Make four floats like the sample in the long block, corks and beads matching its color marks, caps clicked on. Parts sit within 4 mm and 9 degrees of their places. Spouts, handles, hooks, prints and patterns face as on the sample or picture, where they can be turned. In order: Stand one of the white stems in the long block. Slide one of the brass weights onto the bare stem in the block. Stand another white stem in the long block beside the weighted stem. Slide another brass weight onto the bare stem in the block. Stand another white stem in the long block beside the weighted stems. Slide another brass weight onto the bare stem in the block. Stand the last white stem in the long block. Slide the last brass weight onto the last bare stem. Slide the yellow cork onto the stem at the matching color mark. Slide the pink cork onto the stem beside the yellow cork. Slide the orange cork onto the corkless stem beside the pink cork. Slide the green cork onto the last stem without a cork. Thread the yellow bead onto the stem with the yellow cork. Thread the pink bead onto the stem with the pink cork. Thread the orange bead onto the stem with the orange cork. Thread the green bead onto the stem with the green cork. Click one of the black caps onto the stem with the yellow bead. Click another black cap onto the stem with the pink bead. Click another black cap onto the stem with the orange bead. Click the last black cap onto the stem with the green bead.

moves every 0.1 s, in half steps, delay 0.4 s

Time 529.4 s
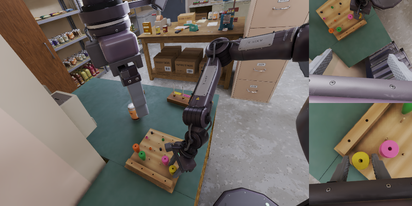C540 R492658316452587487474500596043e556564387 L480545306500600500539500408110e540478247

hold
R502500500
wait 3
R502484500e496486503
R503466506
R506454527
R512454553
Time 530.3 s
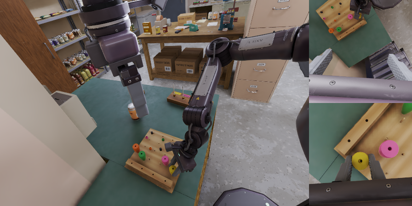C540 R492658316452587486474500596031e556564387 L480545306500600500539500408110e540478247

R516458576
R520464592
R521470598
R519474598
R519476598e575474539
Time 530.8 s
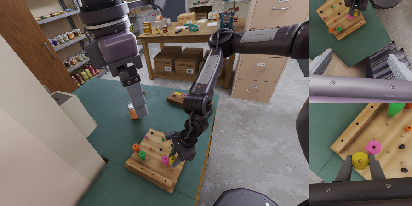C540 R494649324452587487473500596031e560558393 L480545306500600500539500408110e540478247

R521476596e574474533
R519476596
R519478596
R519478598
R519476598
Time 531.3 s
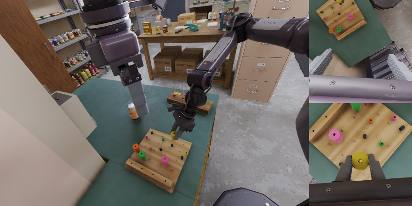C540 R499641352452587486473500596031e581550407 L480545307500600500539500408110e540478247

R519476598
R519476596
R521478596
R519476596
R519476596
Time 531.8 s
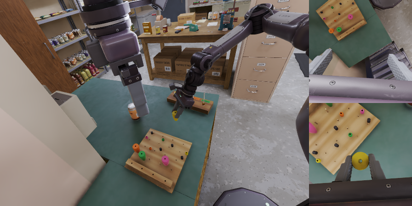C540 R504635380452586486473500596031e602547413 L480545307500600500539500408110e540478247

R519476596e516490500
R519476596e506490499
R519476598502502500500e500492500
R521476596
R521476594
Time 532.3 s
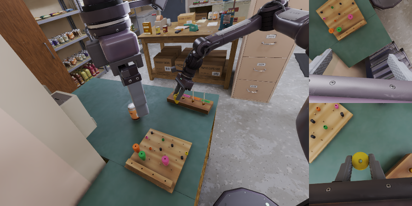C540 R509629407452587486473500596031e614546413 L480545307500600500539500408110e540478247

R518478588500500500500
R516480578
R513484557
R507490533
R505492517
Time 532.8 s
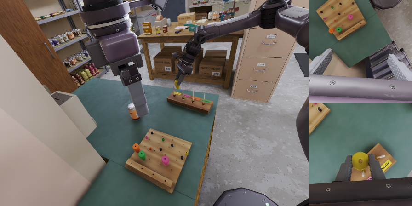C540 R514623435452587487474500597031e615544413 L480545307500600500539500408110e540478246

R503494508
R502496502
hold
R502498498
hold
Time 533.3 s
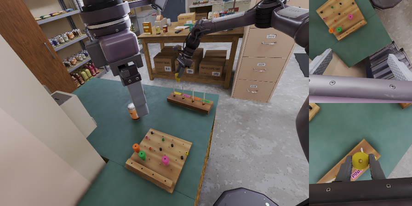C540 R516620447452587487474500597031e611543413 L480545307500600500539500408110e540478246

R499498496
R491498493
R478498491
R472498488
R474500488
R480502491
R487504492
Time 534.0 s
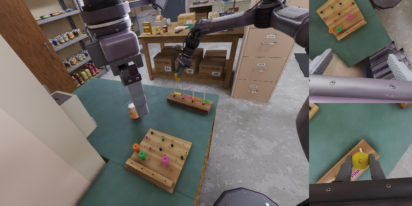C540 R515620448452587487474500597031e610543413 L480545307500600500539500408110e540478246

R493504495
R497506496
R501508496
R502514498
R502528498
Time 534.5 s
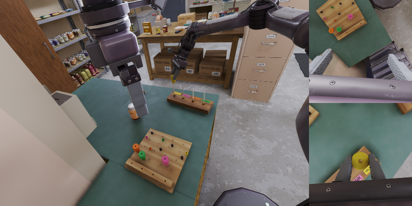C540 R508621446452587487474500597031e604543413 L480545307500600500539500408110e540478246

R501544496
R503558495
R502566498
R502562498
R501550496
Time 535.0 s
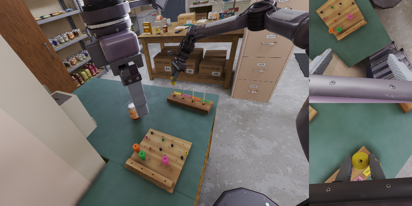C540 R508626446452587487474500597031e603544413 L480545307500600500539500408110e540478246

R501532496
R502516498502500500511
hold
R504500497
hold
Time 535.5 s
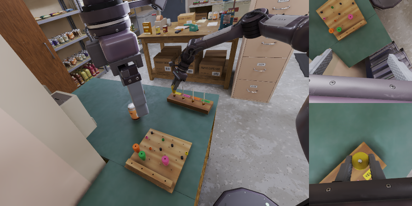C540 R508643446452587487474500597031e599551412 L480545307500600500539500408110e540478246

hold
hold
R506478497
R510454496
R515430494e523468505
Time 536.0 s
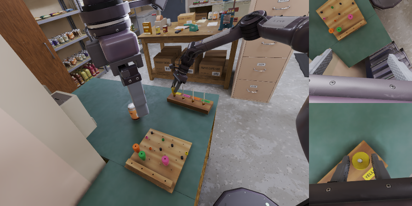C540 R508645446452587487474500597042e598552412 L480545307500600500539500408110e540478246

R516420487e527464504
R509430468500498500500
R500450445
R490476421498496500500
R483496403
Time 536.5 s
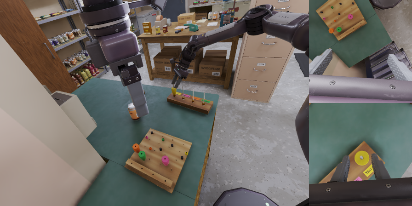C540 R510635446452587488474499597042e603548413 L480545307500600500539500408110e540478246

R478508396500496500500
R476514396500494500500
R476516396
R478516396500496500500
R478516396500496500500e467500499
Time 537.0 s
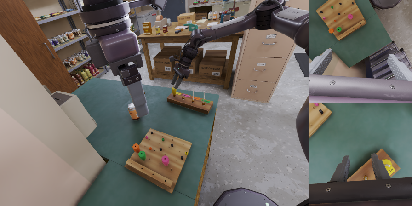C540 R508626427452587486472500596042e611544413 L480545307500600500539500408110e540478247

R476516396500496500500e460498500
R476516398500496500500e455502499
R476516396500494500500e449504496
R478516396
R478514398500496500500
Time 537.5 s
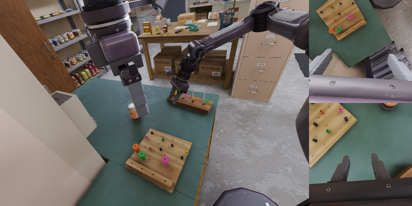C540 R501632398453587484468500595042e606546413 L480545307500600500539500408110e540478247

R478516398500494502500
R476516396
R476516396500496500500
R476516398500496500500e424508469
R476518398500496500500
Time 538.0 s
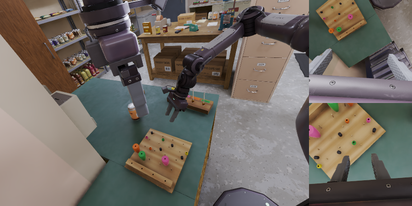C540 R495636370454587482464500593042e593547411 L480545307500600500539500408110e540478247

R478520400500496500500
R482524410500496500500
R484528424
R490528449500498500500
R496524474
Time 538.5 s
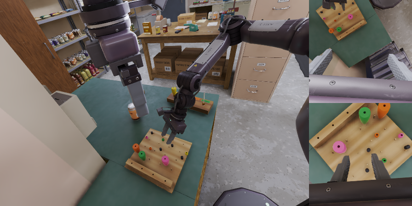C540 R488642342454587480460500592042e573551403 L480545307500600500539500408110e540478247

R500516490
R503510495
hold
hold
R500498500
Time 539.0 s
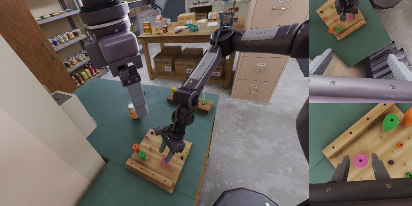C540 R484649327455587479458500591042e561557394 L480545306500600500539500408110e540478247

hold
hold
hold
R502512500500498502500
R502526500
R504530497500500500500
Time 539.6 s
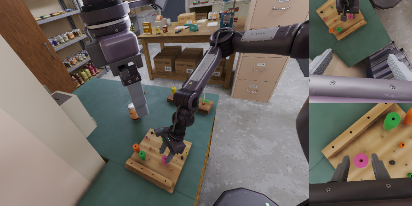C540 R484650327455587479458500591042e561558393 L480545307500600500539500408110e540478247

R502528498
R502520498
R504510497
R502504500
R502500500
